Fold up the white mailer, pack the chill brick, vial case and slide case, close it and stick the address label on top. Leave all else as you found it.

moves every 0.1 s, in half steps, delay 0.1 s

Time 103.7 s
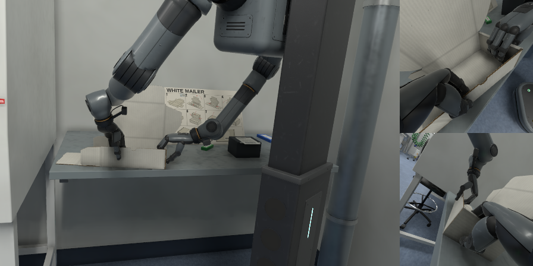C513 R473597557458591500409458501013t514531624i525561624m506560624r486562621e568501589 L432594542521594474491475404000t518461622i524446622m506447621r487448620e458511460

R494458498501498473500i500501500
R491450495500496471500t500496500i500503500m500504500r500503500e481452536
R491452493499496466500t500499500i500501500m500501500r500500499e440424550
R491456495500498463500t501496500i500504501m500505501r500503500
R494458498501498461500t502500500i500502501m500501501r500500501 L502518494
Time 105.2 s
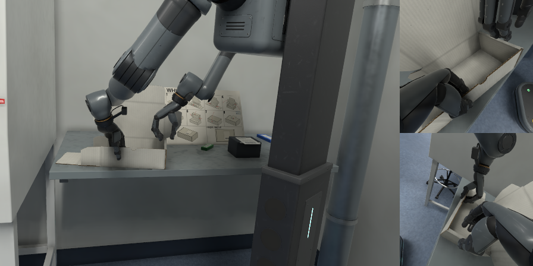C513 R474575555512599499401512503026t516526624i525568625m506568624r486568621e545467602 L432595542521594473490475404000t518461622i524446622m506447622r487449619e458511461

R533508516494534513500e565536512
R538510521495534511500e564534508
R539510525497534512500e569532505
R543512531499536512500e572530504
R547512540499536510500e568522501
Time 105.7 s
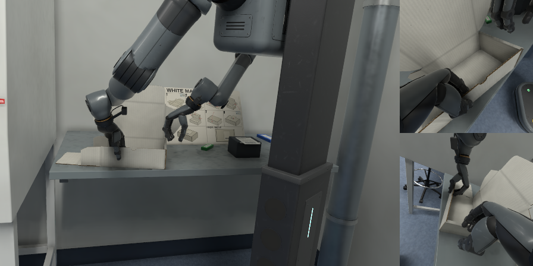C513 R484576560500600493406502533026t516526624i525568625m506568624r486568621e563476604 L432595542521594473490475404000t518461622i524446622m506447622r487449619e458510461

R549514547499534510500e566516500
R545514554499534510500e561510498
R539512555500536508500
R528506554498536508500
R519502551496536507500
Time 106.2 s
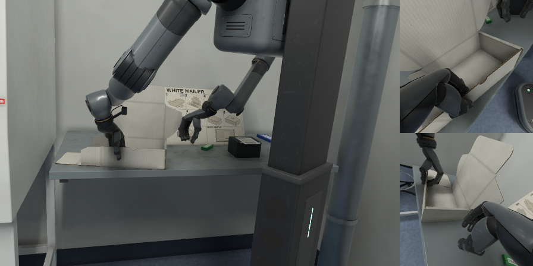C513 R496579572488599495422494562026t516526624i525568625m506568624r486568621e579479603 L432595542521594473490475404000t518461622i524446622m506447622r487449619e458510461

R509494548496536507500
R502484544496536507500e515496500
R497474541496534507500e512490503
R487466540496534507500e505490504
R476464535496532507500e497494503
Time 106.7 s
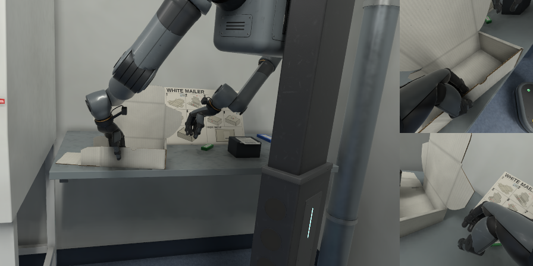C513 R498575583480598496444492583026t516526624i525568625m506568624r486568621e583478603 L432595542521594473490475404000t518461622i524446622m506447622r487449619e458510461

R447476525496524507500e473506501
R417496508e443524494
R428504482e443528490
R472504453e468526489
R500502435502500499500e483528487
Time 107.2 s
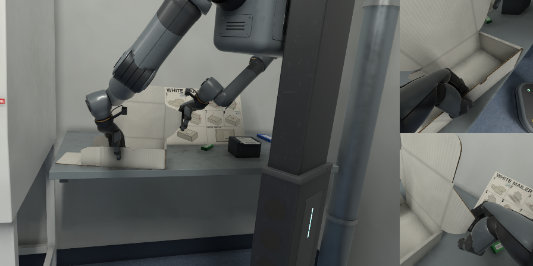C513 R484570586475597497460492591026t516526624i525568625m506568624r486568621e574482602 L432595542521594473490475404000t518461622i524446622m506447622r487449619e458510461

R499500431504502501500e478534481
R481502436504504501500e465538478
R458504442503506503500i500497499e452542472
R440504456507506504500e443540467
R430502476509508505500i500497499e439532466
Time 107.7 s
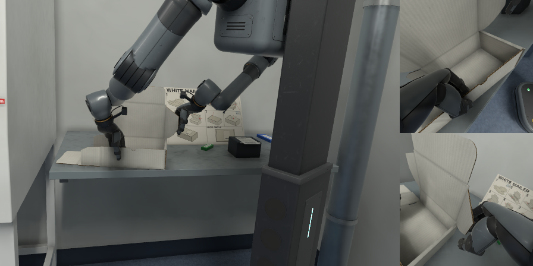C513 R480571569473596502464488592026t516526624i526569625m506568624r486568621e564492595 L432595542521594473490475404000t518461622i524446622m506447622r487449619e458511461

R429502501509508505500e444522470
R431504524511510505500i500499500e451512474
R438504543512510503500e460506480
R446504551512510503500i500501501e465504484
R455506556512512503500i500502501e471504486
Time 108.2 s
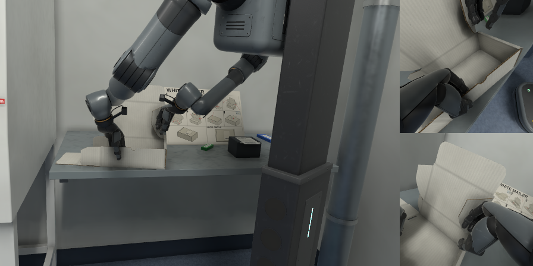C513 R463571574470594514473478594024t516526624i525566624m506568624r486568621e551495589 L432595542521594474491475404000t518461622i524446622m506447622r487449619e458510461

R462504562513512504500i500502501e475502487
R474504549510510503500i500501500m500503501e484500491
R487502523m500505502
R506502493498498499500m500507502
R521500462492490498500m500508503
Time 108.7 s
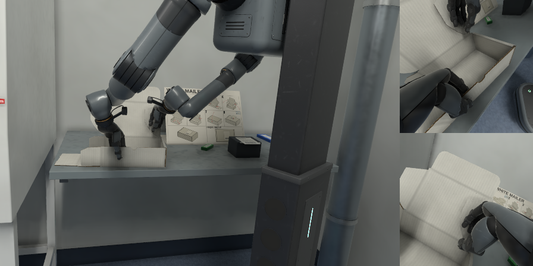C513 R457572584470592523481470594023t516526624i525568625m506564623r486568621e548496587 L432595543521594474491476403000t519460622i524444623m506446622r487449619e458510461

R529500442489488495500m500507502
R527500433489488495500m500505501e513502504
R520500429490490497500m500501500e503506497
R514500427492492498500m500497499e496510491
R511500424493494496500i500501500e494514484
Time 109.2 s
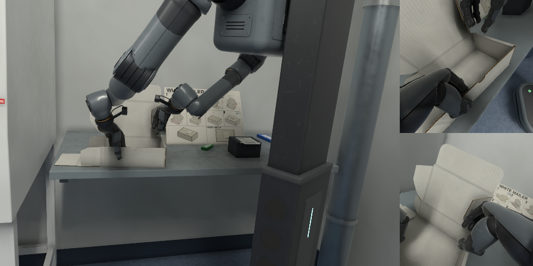C513 R463571567470595513472479593027t516526624i525568625m506572626r486568621e551497587 L432595543521594474491475403000t519460622i524444623m506446622r487449619e458511461

R511500424493494496500e491516479
R507500446
R501500475498498499500
hold
hold
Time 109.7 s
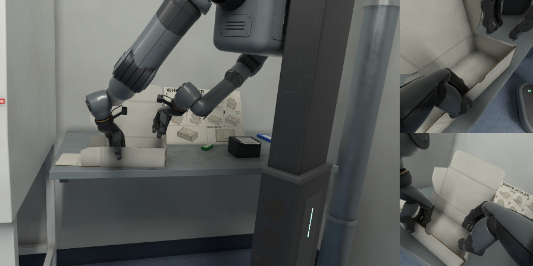C513 R465571554471595508468482593026t516526624i525568625m506569625r486568621e549500584 L432595542521594474491475404000t519460622i524445623m506446622r487449619e458510461

hold
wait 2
L503516490t500481492i499510497m500501500r500499501
L503514490t500487495i499507498
L503512490t500496499i500502499m500501500r500500499
R498502499498500499500 L503508490t500501500i500500499m500500499r500501499
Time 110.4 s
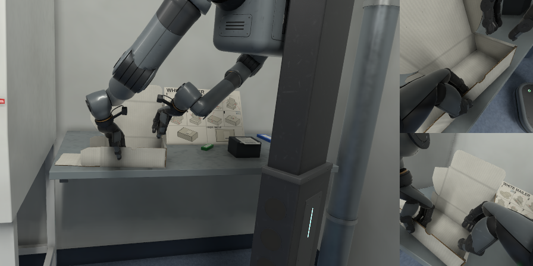C513 R465571554471596508468483593026t516526624i525568625m506569625r486568621e549500584 L432595542521594474491475404000t519461622i524444623m506446622r487449620e458510461

R489502495487500494500 L502506492i500499500m500499500r500499500
R480502490474500490500 L502502494i500501500r500499500
R476504489468500489500 L501498496t500500499i500499500m500498500r500498500
R477504487468498487500 L498490499t500502500i500498500m500496500r500497500
R477506487468498487500e490490506 L497452503500494500500t499510501i501490501m500491502r499488501
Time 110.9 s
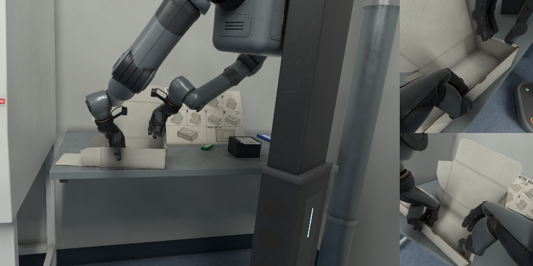C513 R461572551479597487467506594026t516526624i525568625m506569625r486568621e549499584 L432594541522594472490474404003t519463622i525442623m506444622r487447619e458511460

R477512487470498489500t501501500i500499500m500499500 L493412504500488500500t499508501i501493501m500494502r499490501
R482540491477500492500t501500500 L488400499504482499500t499510501i501491501m500491502r499490501
R488570492483500493500r500499500 L481410495511480499500t499504501i500497501m500495501r499494501
R495590495t500504499i500498499m500498499e490524468 L472442488519478499500t499506501i500495501m500492501r499492501
R501588498t500502500i500498500m500497500r500497500e491524466 L465472486525476499500t500503500i500499500m500497500r500495501
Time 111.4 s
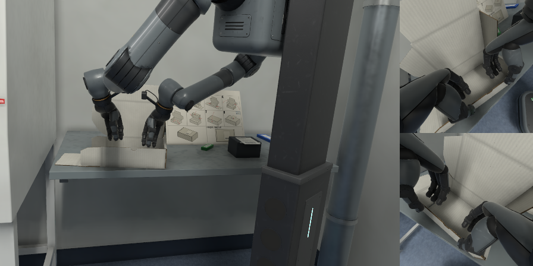C513 R456585548486594468468526591024t517527623i525567625m506567625r486567621e546501580 L428573541525595484506482402026t517474624i525431625m506432624r486433621e457510447

R502556501t500505499i500497499m500498499r500497500e496516476 L463490483528474497500t500506500i500495500m500494500r499493500
R502520501t501512497i499493499m500497499r500495500 L462492481530474498500t500501500i500499500m500499500r500499500
Rt502522493i499488497m500494498r500495500 L464494481530474498500t500506500i501494500m500494500r500495500
Rt503527489i499485495m500492497 L468494483527476499500t500504500
Rm500494498 L480496490516486500500
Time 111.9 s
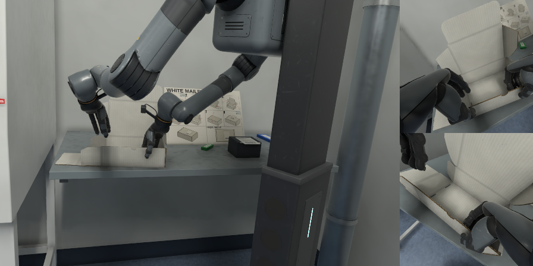C513 R457593548486594468468526591001t518542620i525559623m506560622r486561621e545504577 L418570538527595515529507404039t517481624i526425625m506425624r485426621e463512437

Rt502517492i499487495m500494498r500497500 L492500498506494500500i500499500r500498500
Ri499486495m500495499
Rt503517493m500494499r500497500
Rt503518492i499485495r500497499
Rt503520491m500494498
Ri499484494m500493498r500494498
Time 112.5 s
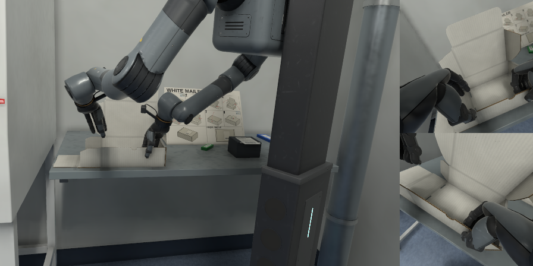C513 R457593548486594469468526591000t517542620i524558624m506558623r486558621e545504577 L417570537527595519531510405041t517482624i526424625m506424624r485424621e464513436

hold
R500500500t504522490i499484493m500492497r500496499
R500498500
R500496500
R505496504498498499500
R534498518498488499500
R564500537500478500500e557480556
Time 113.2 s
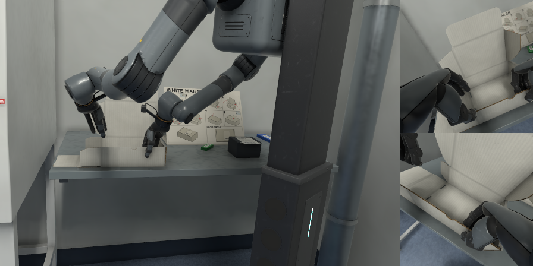C513 R458592548487594468466526590000t517542621i524557624m506557623r487556621e548503580 L417570537527595519531510405041t517482624i526424625m506424624r485424621e464513436

R582500548500474500500e569470563
R583500551498472499500e571464559
R582500548498472499500e568460553
R580500548498472499500e566458546
R578500549498472499500e564454539
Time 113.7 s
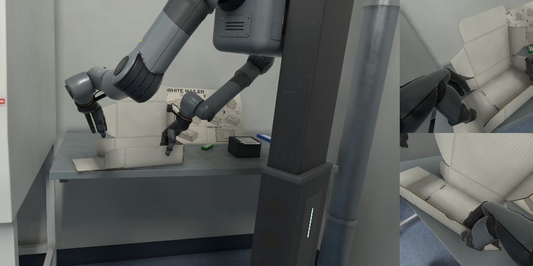C513 R479592561495594466445526579000t517542621i524557624m506557623r487556621e567493595 L417570538527595519531510405041t517482624i526424625m506424624r485424621e464513436

R577502551498472499500e559454533
R578502553500472500500e556454528
R571500549500472500500e550456522 L504502501t500502500i500499500m500499500r500499500
R545500531498482499500e530472513 L514518502
R516500511e509488505 L528538504t500503500i500497500m500498500r500498500
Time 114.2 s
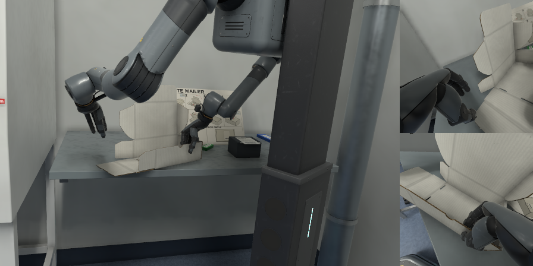C513 R498592573503594466428526564000t517542621i524557624m506557623r487556621e579484600 L417570538527595519531510405041t517482624i526424625m506424624r485424621e464513436

R502504501 L532546505i500498500r500498500
R498508499 L532544505
R499510498 L520528504
R500512500t505523488m500492496 L508510502
R502516501
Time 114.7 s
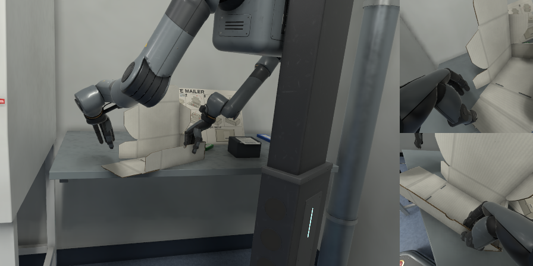C513 R500593574504594465426526562000t517542621i524557623m506557623r487556621e580483601 L424580539527595519531510405046t517485624i526422625m506422624r485422621e469515438

R502518501
Rt504524488i499486494r500499500
R502516499
Rt504526487m500495498r500500501
Rt503525488m500495499r500496499
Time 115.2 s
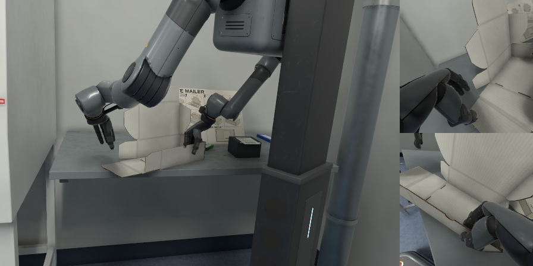C513 R500593574503594465426525562000t518540621i524555622m506555621r487555621e580484600 L425580539527595519531510405046t517485624i526422625m506422624r485422621e469515438

hold
L498500501
hold
hold
L499500504
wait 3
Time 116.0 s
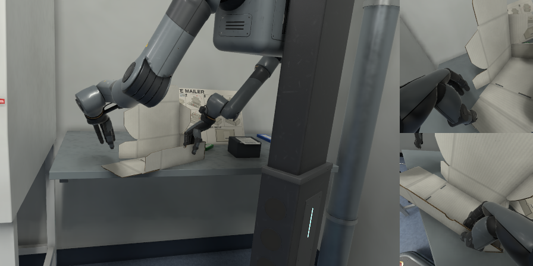C513 R499593574503594465426525562000t517540621i524554622m506555622r487554621e580484600 L425580539527595519531510405046t517485624i526422625m506422624r485422621e469515438

Le482490491
L499500502e457472477
Le441458473
Le438452478
Le437448486
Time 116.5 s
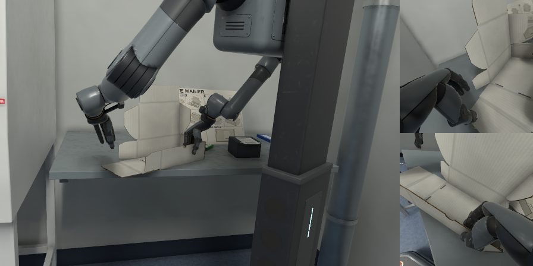C513 R499593574503594465426525562000t517540621i524554622m506555622r487554621e580484600 L424580539526595518531510405046t517485624i526422625m506422624r485421621e458507433

L499500502e441448494
L499502502e444446499
Le446448506
Le451448511
L499500502e456450515
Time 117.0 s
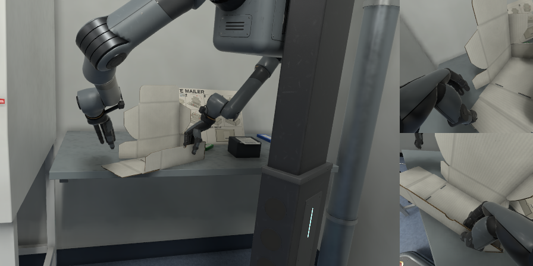C513 R499593574503594465426525562000t517540621i524554622m506555622r487554621e580484600 L424580539526595519531510406046t517485624i526422625m506422624r485421621e443493433

Le462454518
Le467458520
Le474464520
L500502500
Le485478515
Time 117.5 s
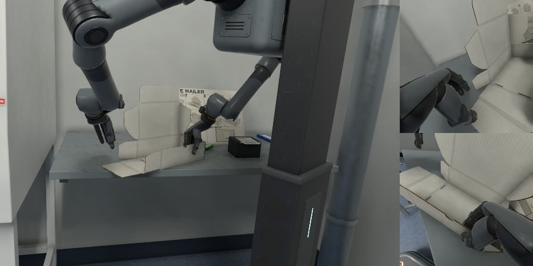C513 R499593574503594465426525562000t517540621i524554622m506555622r487554621e580484600 L424580539526595519531510406046t517485624i526422625m506422624r485421621e436484438

hold
hold
L495518524501496496500
R504516499 L488542557503490497500
R504518499 L485560581503486497500
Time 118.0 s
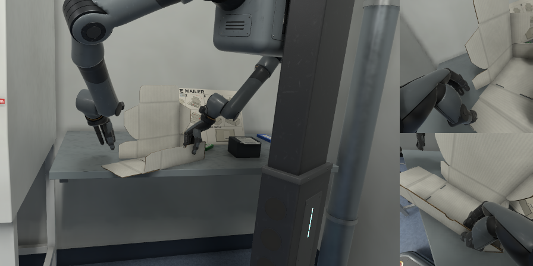C513 R499593574503594465426525562000t517540621i524554622m506555622r487554621e580484600 L423584544527594521534511407046t517485624i526422625m506422624r485421621e436486445

R505518497501500498500 L486564587502486499500
R507518498502500501500 L502558582502488499500
L532550569502490499500
R507516498501502498500 L545534531496492505500
R507516496502502499500 L533516480487494511500e556562449
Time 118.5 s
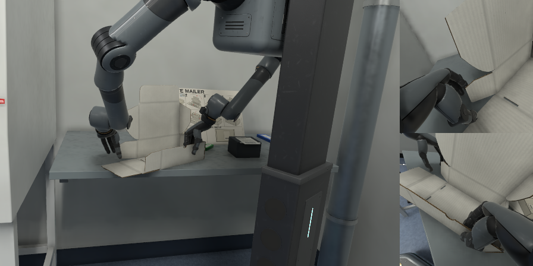C513 R499594574502594467425523562000t517540622i524554622m506554622r487553621e581485600 L429597562526594524543511410046t517485624i526422625m506422624r485421621e448503460

L520502450484494512500
L525498447492494508500
L538500455496494505500
L549500466499492502500
L556498478502490501500
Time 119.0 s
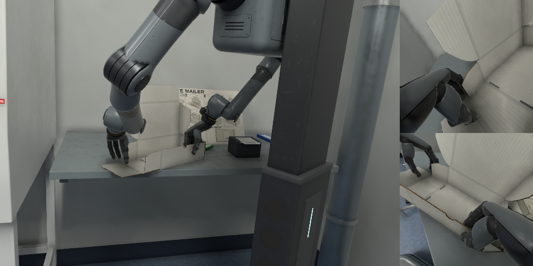C513 R499594574501595468425522563000t517540621i524554622m506554622r487553621e582485599 L437597549518597518548507412047t517485624i526421625m506422624r485421621e460512443

L559498490504490501500
L560500502503490503500
L561500513505490504500i500502500
L557498525505488504500
L552498536507488504500
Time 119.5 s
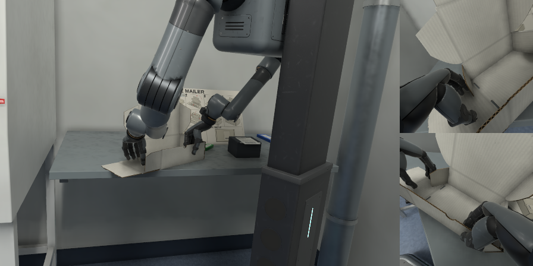C513 R499594574501595468425522563000t517540621i524554622m506554622r487553621e582485599 L453597550514596523556512418047t517485624i526422625m506422624r485421621e482521439

L543500545507488504500
L533500553509488507500e567514548
L521498558509488507500e564508560
L510498561510488509500e563504570
L501498554508488508500i500499500e550500566
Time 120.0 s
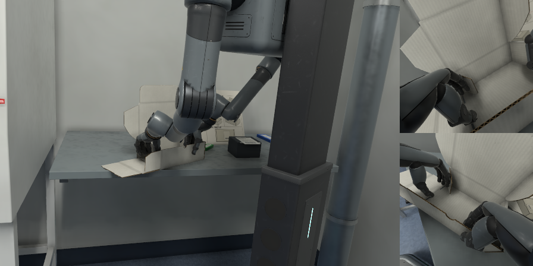C513 R499594574501595468425522563000t517540621i524554622m506554622r487553621e582485599 L460596564505595532565521427046t517485624i526423625m506422624r485421621e501524453

L496500545507490506500i500498500e532496555
L493500531505494504500m500499500e516496538
hold
hold
L499500502m500498500
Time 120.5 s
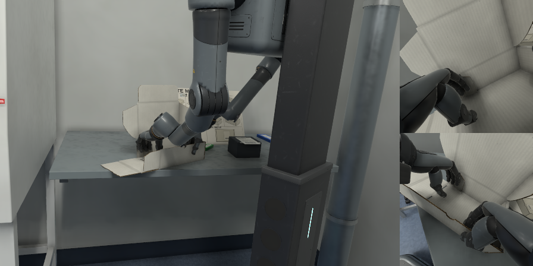C513 R499593574501595468425522563000t517540621i524554622m506555622r487553621e582485599 L460596570501593536568526431046t517485624i526422625m506423624r485421621e506524461

L499490489498504499500
L502478469495508496500e442506432
L504466457491512493500m500498500e418500415
L501458459491510493500e422492424
L499450466493508494500m500500501e436488440
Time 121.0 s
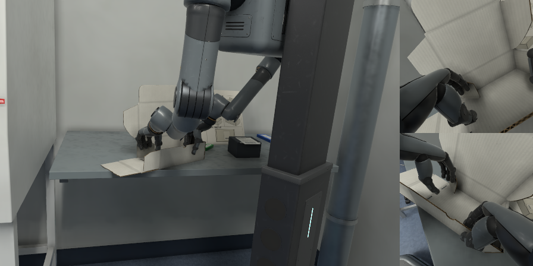C513 R499594574501595468425522563000t517540621i524554622m506555622r487553621e582485599 L460589562506595531564521426047t517485624i526422625m506421624r485421621e493524446

L496448470493508494500m500501500
L497460481495506496500
L498482491
hold
hold
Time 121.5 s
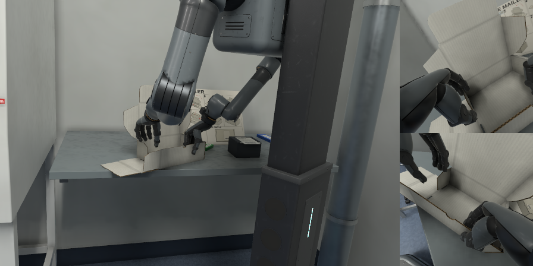C513 R499594574501595468425522563000t517540621i524554622m506555622r487553621e582485599 L460581557509596528561517423047t517485624i526422625m506422624r485421621e485521439

hold
hold
hold
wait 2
R507518496 L501494459492512500500t500501500i500499500m500498500r500498500
R507520496 L505486416485524500500t500503500i500497500m500497500r500497500
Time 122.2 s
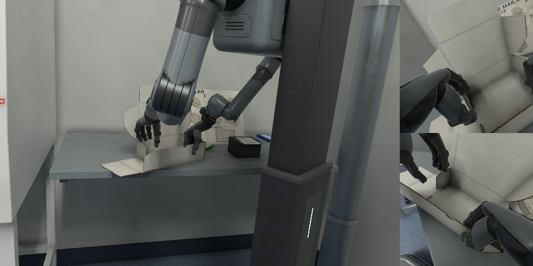C513 R499594574501595468425522563000t517540621i524554622m506554622r487553621e582485599 L460581557509596527561516422047t517485624i526422625m506422624r485421621e482520436

L507484394482528499500
L507486394480528498500m500498500r500498500
L507488396480528498500t500503500i500498500m500498500r500498500
L507496402482528499500i500498500m500498500r500498500
L508532427488522499500t500503500i500497500m500497500r500497500
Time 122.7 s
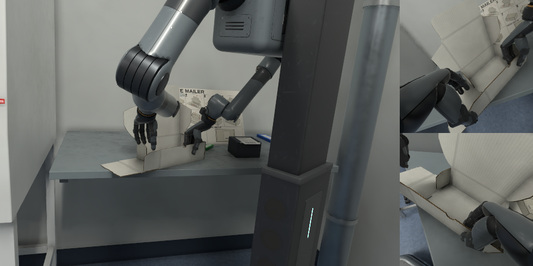C513 R499594574501595468425522563000t517540622i524554622m506554622r487553621e582485599 L461577529513599509539503408054t517489624i527418625m506418624r484418621e466503414

L508572457494514500500
L509598484500508500500t500503500i500497500m500497500r500497500
L503600503504502501500
L486564521500498500500t500502500i500497500m500497500r500498500e506528539
L464522540496496499500t500502500m500497500r500498500
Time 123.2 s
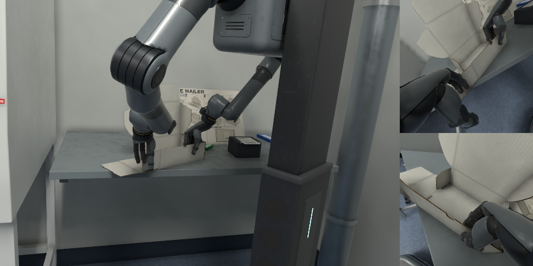C513 R499594574501595468425522563000t517540622i524554622m506554622r487553621e582485599 L463597521513599505531501405061t517492624i527415625m506415624r484414621e470508418

R507520496499500498500 L456498552494494498500t500502500i500498500m500496500r500497500
L467496557492494498500t500502500i500498500m500496501
L486494565494494498500t500503500i500497500r500498500
L500492566494494498500i500496500r500498500
L516490563494494498500t500502500i500496500m500499500r500498500
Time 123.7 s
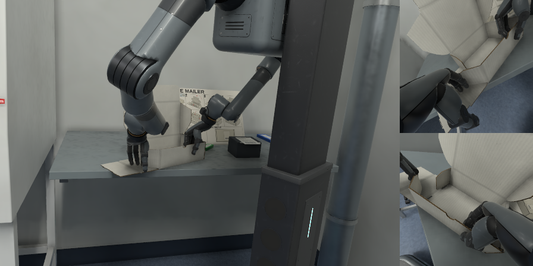C513 R499594574501595468425522563000t517540622i524554622m506554622r487553620e582486599 L456597535515599501536496407068t516495624i527412625m506410625r484411621e464511432

L527490558494494498500i500498500m500501500r500499500
L538490550495494496500
L546488542495494496500t500498500i500501500m500502500r500503500
L554488530494494498500t501496500m500501499
L561488519496494499500t501487500i500506500m500503499r500504500
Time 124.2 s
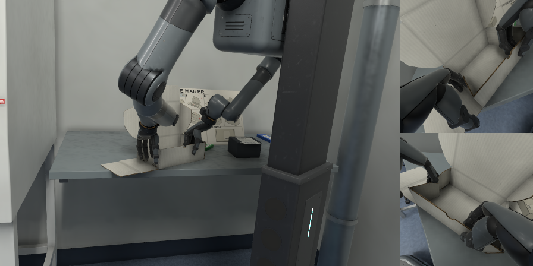C513 R499594574501595468425522563000t517540622i524554622m506554622r487553620e582486599 L465594548517598497541490409068t516496624i527410625m506411625r484411621e469516442

L562486507497494497500t501477498i499512500m500506499e524512503
L556486499495496496500t502467495i499519499m500511499
L534492499496498499500t500508500i500500499m500501500
L513500499i501493500
Lt499522502i501489500m500495501
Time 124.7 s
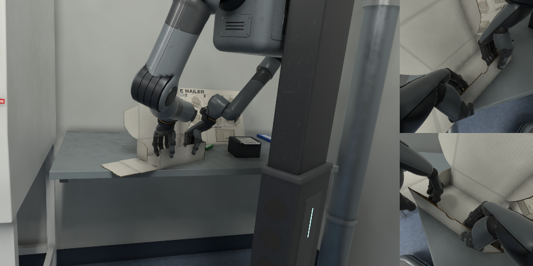C513 R499594574501595468425522563000t517540622i524554622m506554622r487553620e582486599 L478590549518598494544486411041t518477623i527420625m506418624r484414621e474519443

L493500502t499505500i500498500m500502500r500504500
L474494505502502501500t500505500i500496499m500497500r500498500
L454486508504504501500t500503500i500497500m500497500r500498500
L453470503504504501500t500505500i500495500m500495500r500496500
L461452499502504501500i500499500m500498500
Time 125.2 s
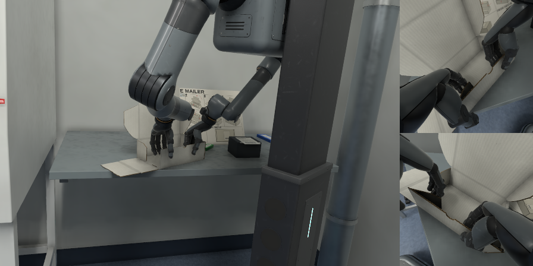C513 R499594574501595468425522563000t517540622i524554622m506554622r487553620e582486599 L474589550518598495543488411063t517492624i527411624m506414624r484414621e471517442

L466444495502504501500t500503500m500498500r500497500
L469448491503504503500t500501500i500502500m500499500r500499500
L467468476512510508500
L468488458521516514500i500502500r500501500
L470500446525520515500t500496500i500504500m500502500
